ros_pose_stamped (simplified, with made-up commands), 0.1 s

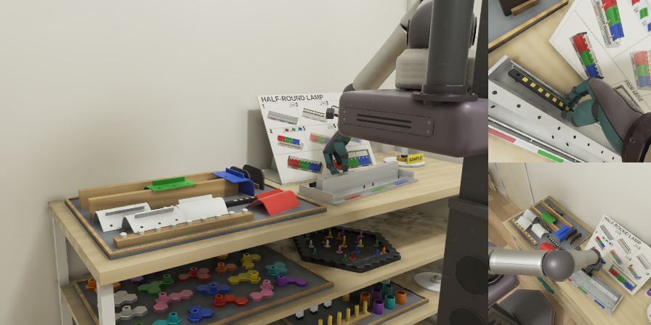R 500 -219 42, -39 -5 -92, 91 13 -40, 9, tips 16 33 125, 23 57 125, 6 57 125, -10 43 56, -22 42 51. Base. Camera -451 745 369, 82 -53 -22, -54 -84 1
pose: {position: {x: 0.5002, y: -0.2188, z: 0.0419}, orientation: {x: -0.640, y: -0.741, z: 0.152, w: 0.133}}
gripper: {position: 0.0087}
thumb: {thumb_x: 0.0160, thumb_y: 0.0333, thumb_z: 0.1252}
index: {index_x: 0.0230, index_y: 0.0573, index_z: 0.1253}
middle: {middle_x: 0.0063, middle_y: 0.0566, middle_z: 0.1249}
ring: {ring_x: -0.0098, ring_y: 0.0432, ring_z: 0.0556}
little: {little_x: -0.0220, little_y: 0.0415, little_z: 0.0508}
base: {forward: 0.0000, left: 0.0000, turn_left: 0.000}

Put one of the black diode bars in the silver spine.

pose: {position: {x: 0.4977, y: -0.2186, z: 0.0390}, orientation: {x: -0.637, y: -0.746, z: 0.144, w: 0.133}}
gripper: {position: 0.0000}
thumb: {thumb_x: 0.0182, thumb_y: 0.0534, thumb_z: 0.1181}
index: {index_x: 0.0212, index_y: 0.0461, index_z: 0.1211}
middle: {middle_x: 0.0057, middle_y: 0.0482, middle_z: 0.1211}
ring: {ring_x: -0.0099, ring_y: 0.0434, ring_z: 0.0554}
little: {little_x: -0.0216, little_y: 0.0415, little_z: 0.0507}
base: {forward: 0.0000, left: 0.0001, turn_left: 0.000}
